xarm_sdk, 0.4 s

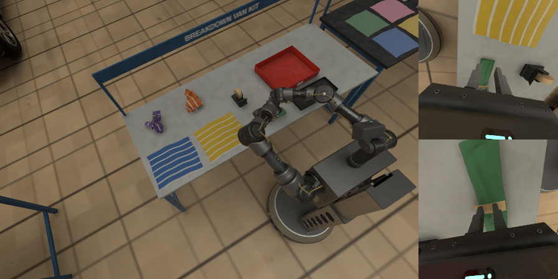R 621 -13 32, 0 0 -100, -100 -1 0, 20. L 569 159 141, 26 0 -97, 97 2 26, 28. Base. Camera 15 696 1407, 43 -15 -89, -48 -87 -9
right.set_servo_cartesian([620.7, -13.0, 32.4, 179.8, -0.1, -89.4])
right.set_gripper_position(155)
left.set_servo_cartesian([569.3, 158.7, 140.9, 165.0, 0.2, 90.8])
left.set_gripper_position(220)
base.move(0.0, 0.0, 0.0)

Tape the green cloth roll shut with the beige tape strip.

right.set_servo_cartesian([611.5, -12.5, 30.4, 179.8, 0.0, -89.4])
left.set_servo_cartesian([569.4, 158.4, 140.7, 165.0, 0.2, 90.8])
base.move(-0.1, 0.0, 0.0)
